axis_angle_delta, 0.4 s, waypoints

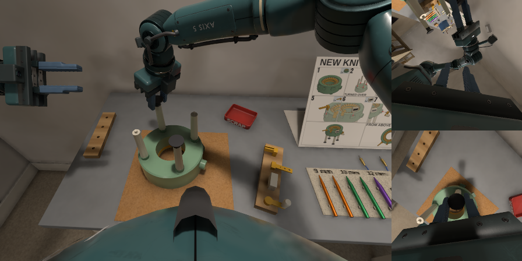R 525 108 200, 16 19 -97, 77 -64 0, 34. L 439 245 332, 0 -100 0, 71 -1 70, 30. Base. Head 0 49. Camera 107 0 552, 66 0 -75, 0 -100 0

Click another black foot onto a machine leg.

right position: 0.0 0.0 -1.3; rotation: -0.79 0.61 0.00 0.9; gripper: 2.6
left position: 0.0 0.0 0.0; rotation: 0.96 -0.15 -0.25 0.1
base: 0.0 0.0 0.0
